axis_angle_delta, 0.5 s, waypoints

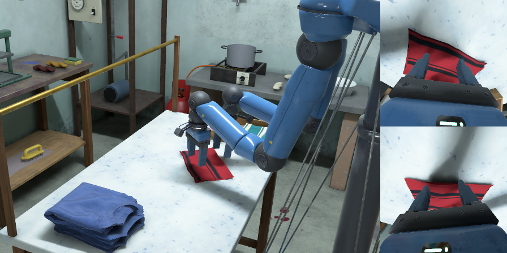R 398 -60 47, 9 6 -99, -78 62 -3, 68. L 459 48 49, 2 -6 -100, 79 -62 5, 68. Base. Camera -20 1340 759, 34 -86 -39, -92 -39 5

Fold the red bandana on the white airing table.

right position: -1.0 2.1 -0.9; rotation: -0.05 0.25 -0.97 13.7
left position: 2.6 -1.2 -0.9; rotation: 0.06 0.20 -0.98 14.2
base: 0.0 0.0 0.0
